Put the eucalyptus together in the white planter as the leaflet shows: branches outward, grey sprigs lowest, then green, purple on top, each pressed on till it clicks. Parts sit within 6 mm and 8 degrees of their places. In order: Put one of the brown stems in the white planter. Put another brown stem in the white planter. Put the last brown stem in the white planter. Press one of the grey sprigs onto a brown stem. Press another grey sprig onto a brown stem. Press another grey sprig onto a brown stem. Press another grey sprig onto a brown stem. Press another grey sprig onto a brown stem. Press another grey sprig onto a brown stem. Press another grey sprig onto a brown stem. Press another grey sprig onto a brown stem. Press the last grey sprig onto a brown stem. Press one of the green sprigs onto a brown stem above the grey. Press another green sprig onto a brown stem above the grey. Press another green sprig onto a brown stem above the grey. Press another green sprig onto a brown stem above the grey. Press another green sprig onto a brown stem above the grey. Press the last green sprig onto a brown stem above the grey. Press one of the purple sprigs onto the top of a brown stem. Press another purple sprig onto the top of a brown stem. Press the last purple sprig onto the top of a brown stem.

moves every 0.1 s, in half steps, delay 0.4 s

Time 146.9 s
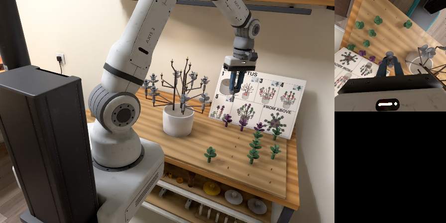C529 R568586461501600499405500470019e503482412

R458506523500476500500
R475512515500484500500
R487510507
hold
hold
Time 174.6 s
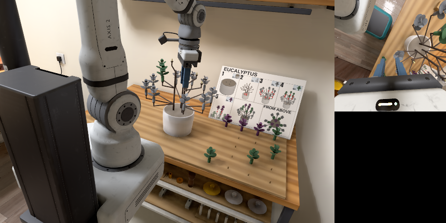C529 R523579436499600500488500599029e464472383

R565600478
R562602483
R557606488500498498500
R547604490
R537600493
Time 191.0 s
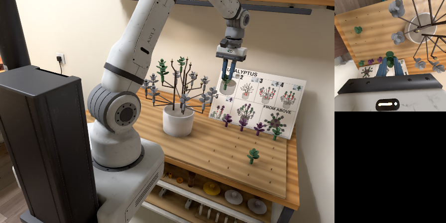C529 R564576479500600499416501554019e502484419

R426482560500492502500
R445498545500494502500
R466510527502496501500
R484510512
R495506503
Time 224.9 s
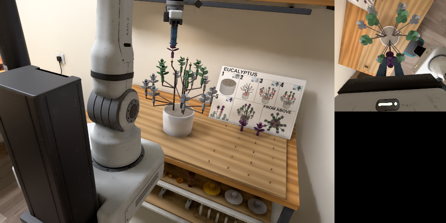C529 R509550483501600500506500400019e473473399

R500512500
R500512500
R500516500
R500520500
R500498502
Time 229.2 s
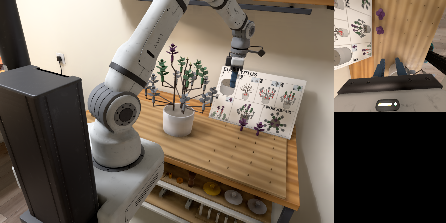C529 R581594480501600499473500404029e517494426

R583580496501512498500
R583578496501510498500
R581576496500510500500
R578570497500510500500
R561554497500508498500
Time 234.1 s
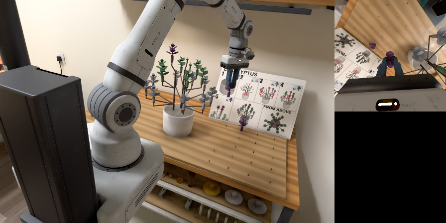C529 R568582479501600499404501473019e505486420

R423410529500538500500
R421414532500540500500
R420426534500540500500
R420440536500540502500
R427462537500536502500
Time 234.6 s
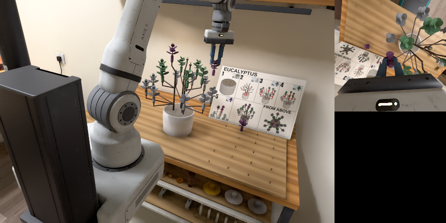C529 R549559484501600499400501506019e491479414

R436480532500532502500
R454502524500524502500
R473514515500514500500
R489514507500506500500
hold
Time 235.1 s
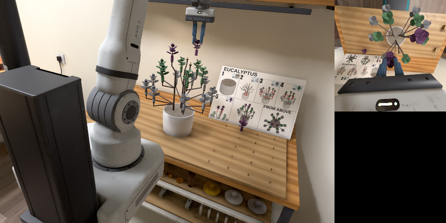C529 R530546493501600499408501538019e483477413

hold
hold
R500502500
R500504498
R500506498
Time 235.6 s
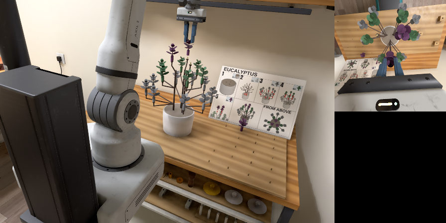C529 R526548494501600499410501544019e482477413

R500506500
R500508500
R500510500
R500510500
R500510500
R500512500
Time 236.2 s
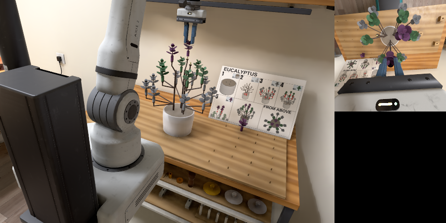C529 R526549494501600499410501544019e483477413

R500512500
R500512500
R500516500
R500522500
R500500502
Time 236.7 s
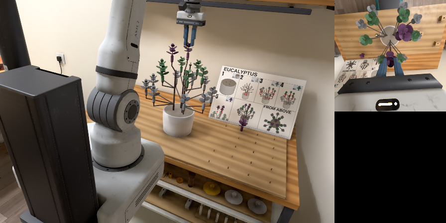C529 R526552494501600499410501544019e483477414

hold
R502500501
hold
R500500498
hold
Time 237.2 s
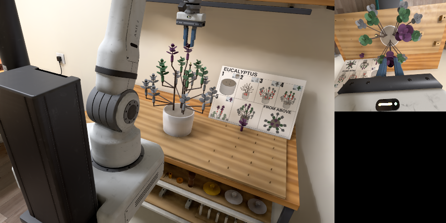C529 R526552494501600499410501544019e483477414

R500500500500500500510
hold
hold
hold
hold
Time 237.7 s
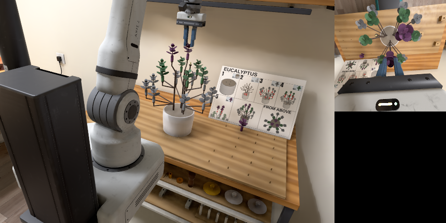C529 R526552494500600499410501544019e483477414

hold
R500476500
R502454500
R510448498500502498500
R524464496500504500500
R554484495500508500500
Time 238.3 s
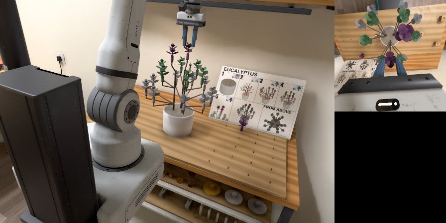C529 R526552494500600499410501544029e483477414

R582500492500510500500
R602520489500512500500
R604538489500514500500
R598560488500514500500
R588576490500512500500
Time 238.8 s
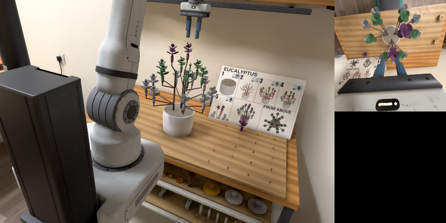C529 R533543494501600499412501547029e486478415

R578588491500510500500
R570594491500510498500
R566598492500508498500
R562600493500508498500
R562602493502508500500
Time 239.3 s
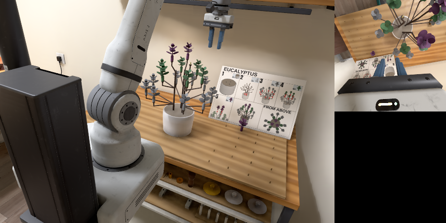C529 R557556491500600499418500557029e500484422

R560602493502508500500
R560600491500508500500
R560600493500508498500
R560602493500508498500
R560602493502508500500
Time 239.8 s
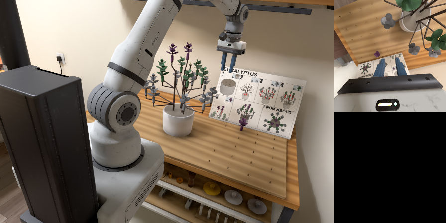C529 R574582490500600499422500563029e513494429

R560600493502508500500
R560600493500508500500
R558596494500508498500
R554590493500508498500
R540572494
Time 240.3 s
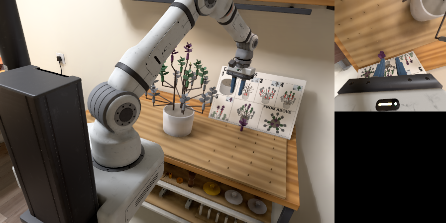C529 R589607488499600499427500568029e527509435

R524552496502504500500
R512526499
hold
hold
hold
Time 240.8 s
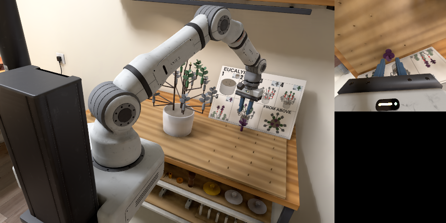C529 R601629487499600499431501572029e538524438

hold
R498508500
R498518500
R498530499
R500532500
R500528500
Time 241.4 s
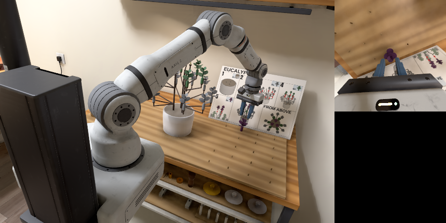C529 R602631487500600500431500573029e539525438

R500520500
R500512500
hold
hold
R500500498500498500471
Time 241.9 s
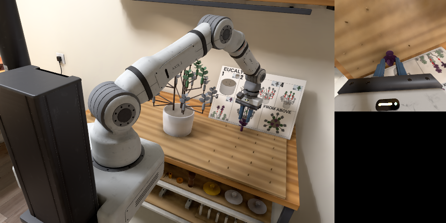C529 R602639487500600500431500573029e540529440

hold
hold
hold
hold
hold
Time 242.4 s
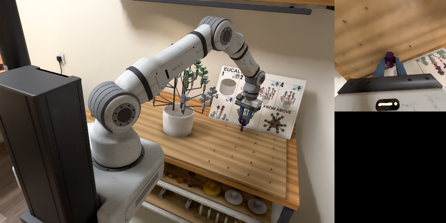C529 R602639487500600499431500572027e540530440

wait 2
R500488500
R498472500
R492442502500498500500
R484420502500494500500
R466404504500484500500
R450400506498474500500
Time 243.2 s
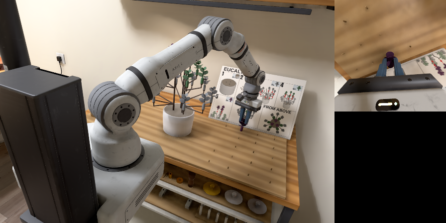C529 R602637487500600499431500572019e540528439

R434400508498466500500
R427404506500462500500
R424408502500462500500
R422410501500460502500
R422412501499460502500
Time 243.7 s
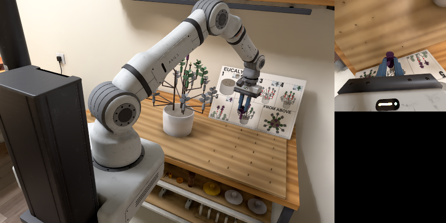C529 R595617488500600499422501562019e530512436

R423414496499460502500
R424412494500460500500
R423410490500460500500
R425406490500460500500
R427404487499462502500
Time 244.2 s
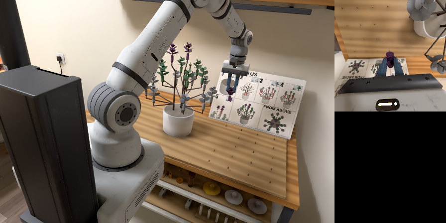C529 R576594488500600499405501533019e513494429

R430404484499462502500
R432404482499462502500
R431406480500462500500
R431410478500462500500
R427426473500462500500
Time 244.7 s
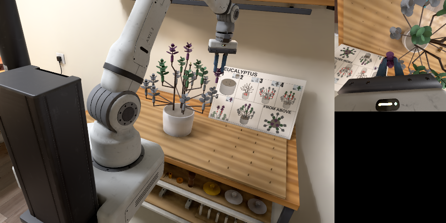C529 R557571486501600499400501499019e497482418

R429444470499460502500
R431466470499462502500
R437482472500466502500
R453500477500474500500
R469512485500482500500
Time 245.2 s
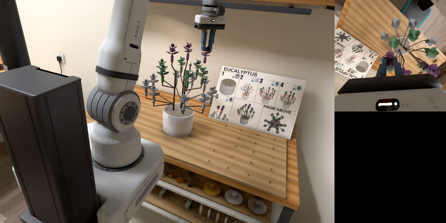C529 R539550480501600500406501466019e482475405

R488514493
hold
hold
R500498500
hold
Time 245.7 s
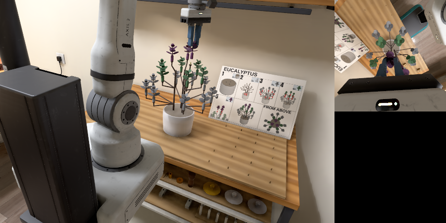C529 R527548474501600500417501445019e476473398

hold
hold
R500502500
R502504500
R502508500
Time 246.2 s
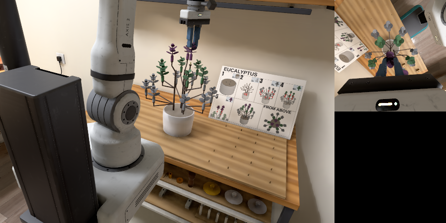C529 R527548474501600500417500445019e476473398

R501510498
R500512498
R500512500
R500512500
R500512500
R500512500
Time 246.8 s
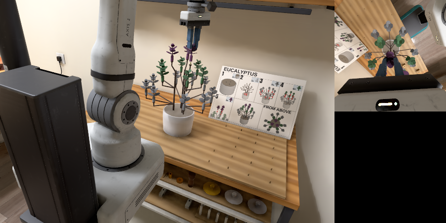C529 R527550473501600500417500445019e476473398

R500512500
R500514500
R500518500
R500500502
hold
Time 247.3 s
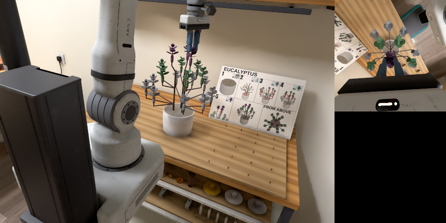C529 R528553474501600500417501445019e476473398

hold
hold
hold
hold
R500500500500500500510
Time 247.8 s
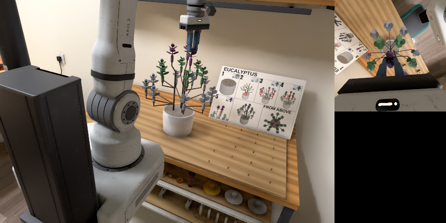C529 R528553474500600500417500445019e476473398

hold
hold
hold
hold
hold
R500478498
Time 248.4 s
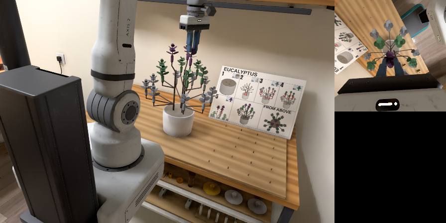C529 R527553474501600500417501445028e476473398

R500454498
R497434497
R494430491500500500531
R487430481
R478432468
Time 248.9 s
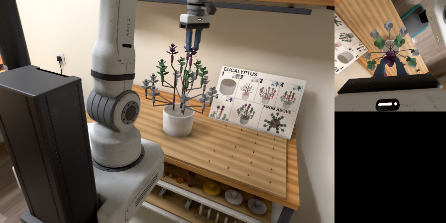C529 R527549473501600500417501445029e476473397

R469440456
R462450448
R462466448
R465476451
R474486463
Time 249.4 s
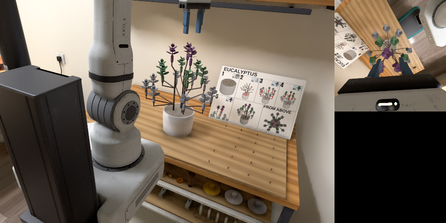C529 R523532468501600500417501445059e471472390

R483492473
R490498486
hold
hold
hold
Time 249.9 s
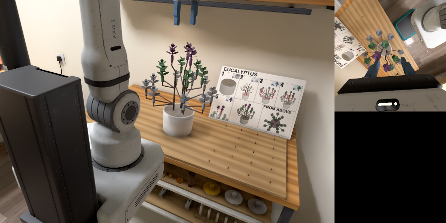C529 R516526457501600500417501445060e463472380

hold
hold
hold
hold
hold
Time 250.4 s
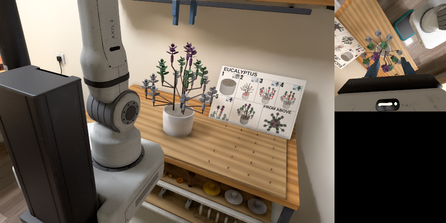C529 R516526456501600500417501445060e463472379

hold
hold
hold
hold
hold
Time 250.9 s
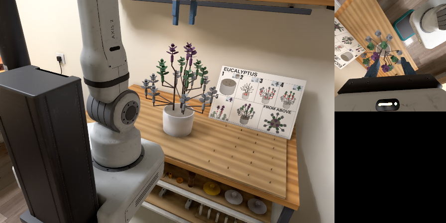C529 R516526456501600500417501445060e463472379

hold
hold
hold
hold
hold
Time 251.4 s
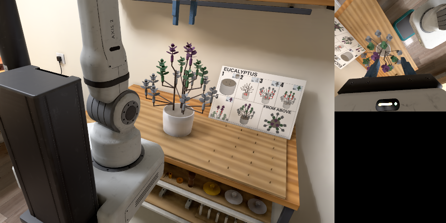C529 R516526456501600500417501445060e463472379

done
